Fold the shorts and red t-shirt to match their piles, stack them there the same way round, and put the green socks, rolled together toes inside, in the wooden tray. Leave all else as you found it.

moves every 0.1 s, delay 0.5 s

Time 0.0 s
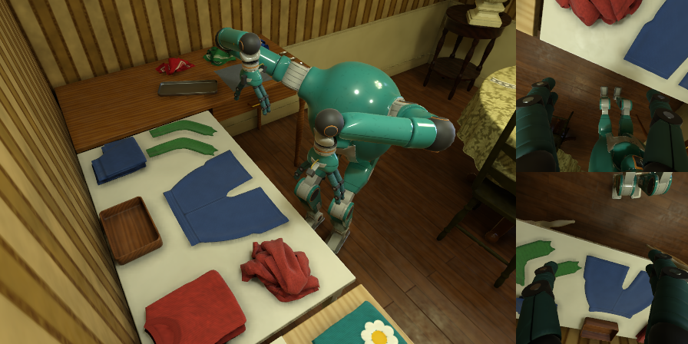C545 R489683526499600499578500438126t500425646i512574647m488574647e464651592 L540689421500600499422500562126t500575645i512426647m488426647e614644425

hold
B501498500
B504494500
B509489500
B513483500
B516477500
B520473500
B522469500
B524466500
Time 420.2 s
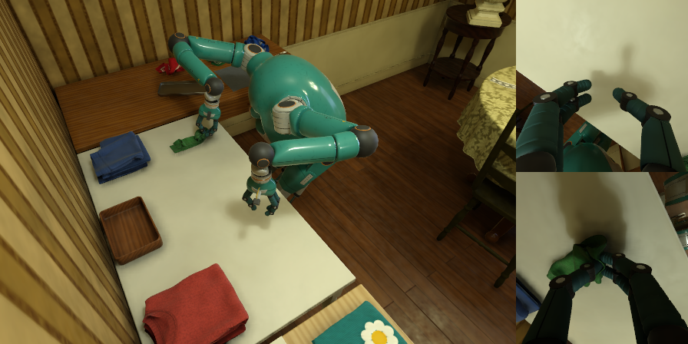C545 R438730542478597501597522498000t500492646i512505647m488505647e412661605 L498716423500600500403500526030t500524646i512477646m488477647e571660438

R490496497501493488500
R490497497502493489500
R490498496502493489500
R489499496503493488500
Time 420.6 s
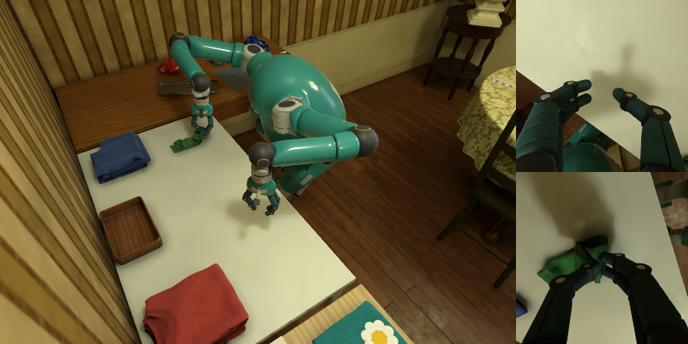C545 R435728541497600500600503507000t500493646i512505647m488505647e411664612 L498716423500600500403500526030t500524646i512477646m488477647e571660438

R489499496503493488500
R489499496502493488500e499507492
R489499496502493489500e500505488
R488500497503493489500 Le501498501
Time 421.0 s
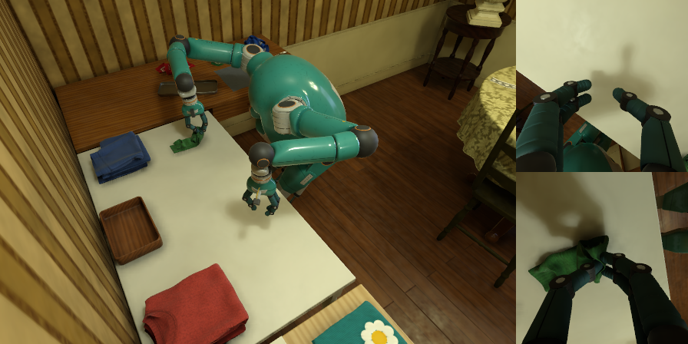C545 R431727540514599503597485517000t500493646i512505647m488505647e410668612 L498716423500600500403500526030t500524646i512477646m488477647e571660438

R488501496504493489500
R489504496505493489500
R488501495504493490500
R489504496505493490500e504506476
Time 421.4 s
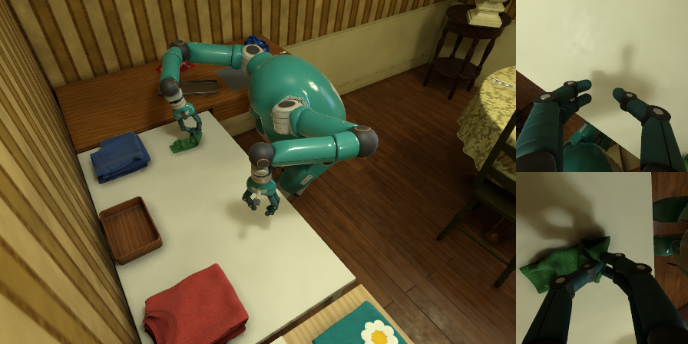C545 R426726539532594509591467527000t500493646i512505647m488505647e410672608 L498716423500600500403500526030t500524646i512477646m488477647e571660438

R491504497504494491500e504503479
R494503497503495494500e504501484
R497503499502498497500e502501491
R499500499
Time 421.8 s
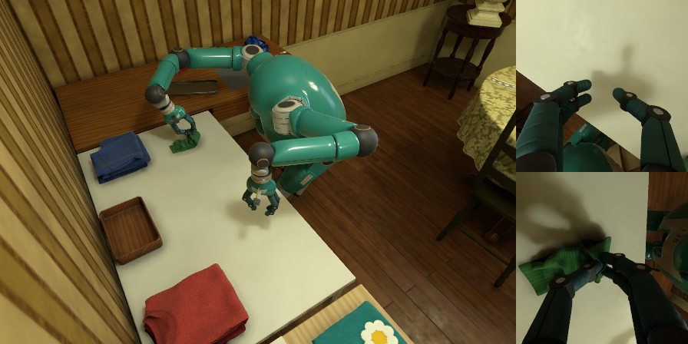C545 R422727538546587519580451533000t500493646i512505647m488505647e410677600 L498716423500600500403500526030t500524646i512477646m488477647e571660439

R499500500500500500500
hold
R500500500
hold
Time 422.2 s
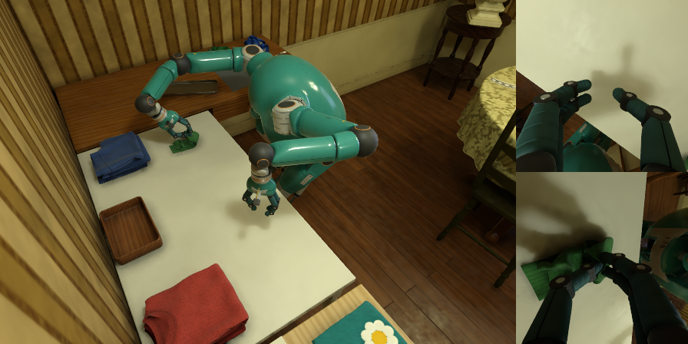C545 R419728537553581526572441536000t500493646i512505647m488505647e411678592 L498716423500600500403500526030t500524646i512477646m488477647e571660439

R500501500t500531480m500477487
R499503500498499503500t500521487i500485491m500486491
R498504499497498506500t500501496i500503497m500503497
R498503499496499508500t500486499i500515499m500515499
R498502499494500511500t500483500i500517500m500517500
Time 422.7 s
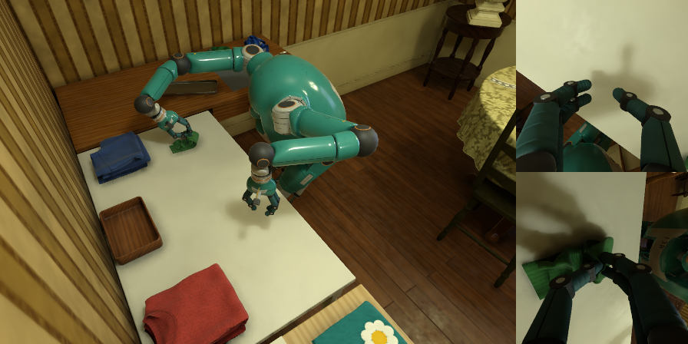C545 R419728537553581526572441536000t500493646i512505647m488505647e411678592 L498716423500600500403500526030t500524646i512477646m488477647e571660439

R499502499493500513500t500483502i500516501m500516502
R499501500492500514500t500493501i500507501m500507501
R499501500492500515500m500501500e499486519
R499500500492500516500t500501500i500499500m500499500 Le500501500
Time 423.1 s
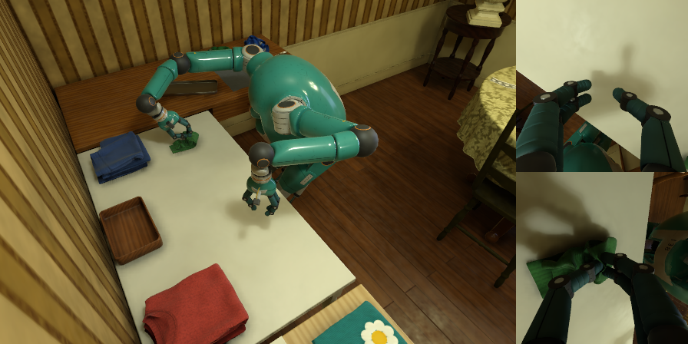C545 R418729536546585524576448539002t500491644i512509645m488509645e411677594 L498716423500600500403500526030t500524646i512477646m488477647e571660439

R499500499491500516500
R500501500492500516500
R500497500491500516500
R502498501491500516500e502487514
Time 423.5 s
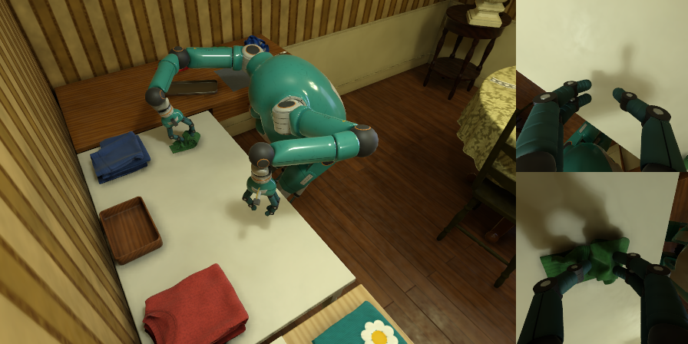C545 R417730536527595514585470544030t500476646i512523647m488523646e410672602 L498716423500600500403500526030t500524646i512477646m488477647e571660439

R503498502491500516500
R503498502492500516500
R503498502492500516500
R503498502492500516500
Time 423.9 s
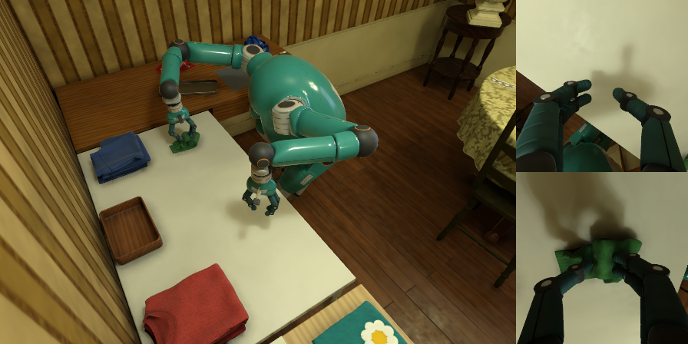C545 R416730535502600501589498546029t500477646i512522647m488522646e410668609 L498716423500600500403500526030t500524646i512477646m488477647e571660439

R503498502492500515500
R503499502493500513500
R502499501496500508500
hold
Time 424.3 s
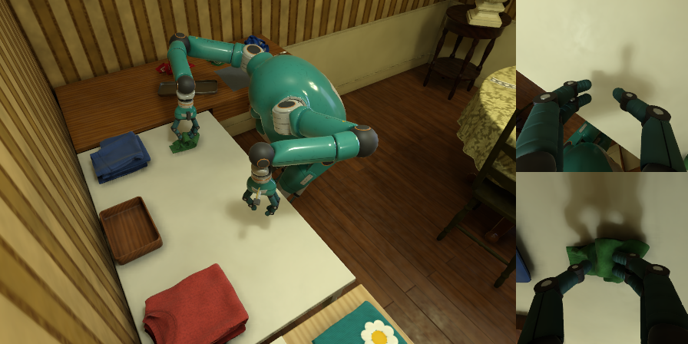C545 R417729536477597489586525544029t500477646i512522647m488522646e411664614 L498716423500600500403500526030t500524646i512477646m488477647e571660439

hold
R500501500
hold
hold
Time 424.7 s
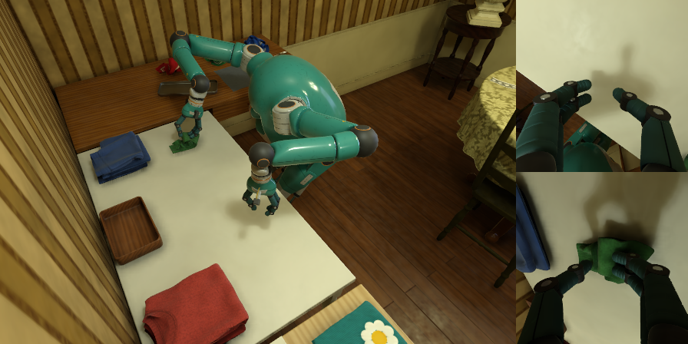C545 R418728536460589479579545541029t500477646i512522647m488522646e411663616 L498716423500600500403500526030t500524646i512477646m488477647e571660439

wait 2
R500500500499500501500t500501500i500499500m500499501
R502500501497500504500t500505500i500495500m500495500
R504501503496500508500t500505500
R504502503496500508500t500505500i500495500m500494500
R504502502497500506500t500505500i500495500m500495500
R503501501498500504500t500505500i500495500m500495500
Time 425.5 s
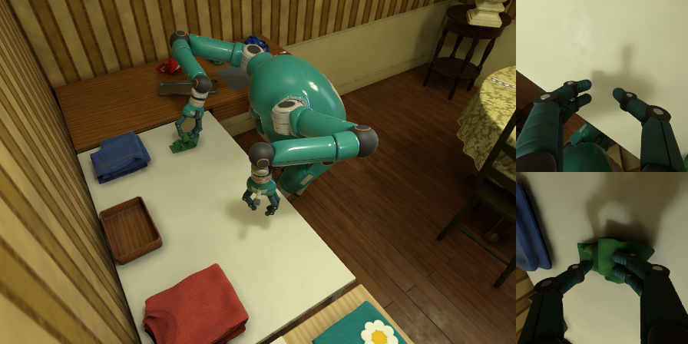C545 R418728536460589479579545541028t500477646i512522647m488522646e411663616 L498716423500600500403500526030t500524646i512477646m488477647e571660439

R502502501500500501500t500505500i500495500m500495500
R501502501502500497500t500505500i500495500m500495500
R501502500504500493500t500504499i500497499m500498499
R500501500505500490500t500511496i500492497m500492497
